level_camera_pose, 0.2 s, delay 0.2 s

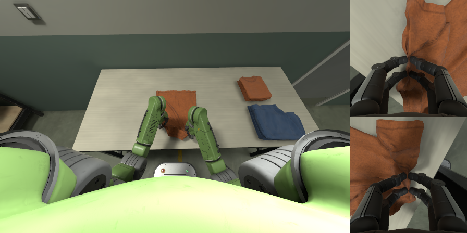R 105 733 252, 0 100 0, 36 0 -93, 0, tips 18 -10 143, 18 6 142, -18 7 143, -18 -9 143. L -92 750 326, 0 100 0, 60 0 80, 0, tips 19 9 143, 18 -8 143, -18 -8 143, -18 8 143. Base. Head 0 63. Camera 804, 0 89 45, 100 0 0
R526683313500600500536500407000t500500500i500500500m500500500r500500500 L477688332500600500560500580000t500500500i500500500m500500500r500500500 B500500500 E500500

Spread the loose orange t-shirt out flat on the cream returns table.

R526684313500600500535500406000t500524486i500467478m500465476r500535476 L476687329500600499554501584000t500476485i500534476m500535476r500465476
